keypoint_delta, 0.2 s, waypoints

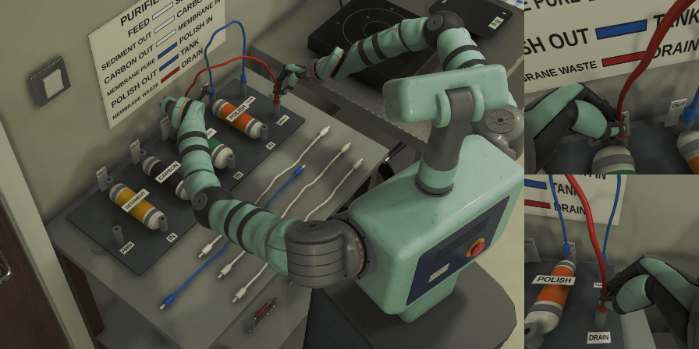R 69 1307 1320, -52 81 -25, -44 -1 90, 3, tips 14 31 105, 18 45 106, 3 47 106. L -188 1308 1248, 26 81 52, 89 0 -45, 2, tips 15 -30 105, 20 -42 105, 3 -46 106. Base. Camera 1411, 1 78 62, 100 -2 0

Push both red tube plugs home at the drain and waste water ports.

R497504501509501484494502514t499491500i500512500m500510499 L500503504513500490486501504t497508499i499486501m500489499 B500500500
